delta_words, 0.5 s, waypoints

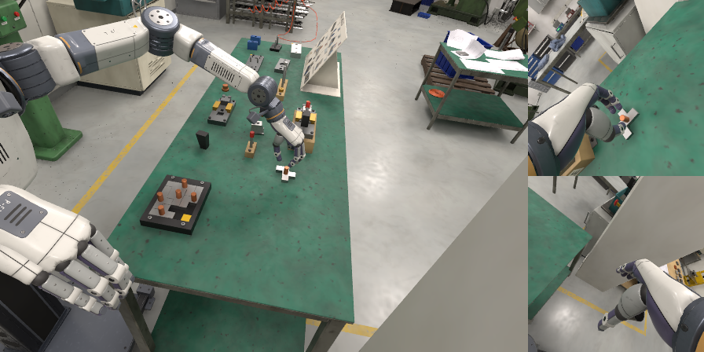R -196 362 197, 0 100 0, 99 0 -17, 96, tips 15 -12 123, 21 106 124, 4 106 125, -13 107 122, -28 104 102. L 122 605 736, -1 100 0, -92 0 40, 25, tips 15 -27 124, 24 -67 125, 6 -67 125, -10 -40 66, -21 -39 60. Camera 677, 6 68 73, 100 -9 0

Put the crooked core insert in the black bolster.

R right 0 L right 7 down 13 away 3 ccw 2 close 1t500499500i500502500m500502500l500500500
